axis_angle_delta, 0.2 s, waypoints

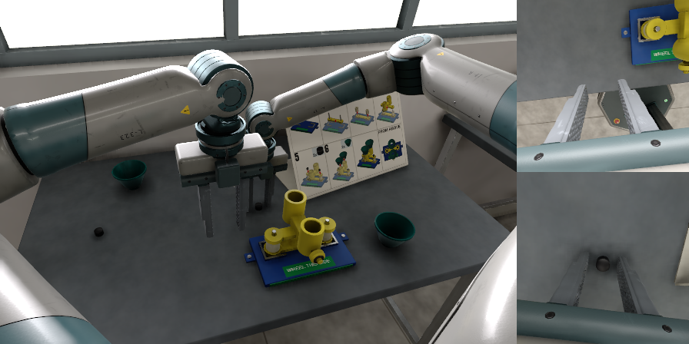R 644 -161 13, 0 0 -100, -25 -97 0, 42. L 471 44 207, 0 0 -100, -31 -95 0, 45. Camera 116 246 638, 63 -48 -61, -59 -81 3

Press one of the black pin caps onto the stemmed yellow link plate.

right position: 0.0 0.0 0.0; rotation: -0.03 -0.93 0.37 0.2; gripper: 4.3
left position: 0.0 0.0 0.0
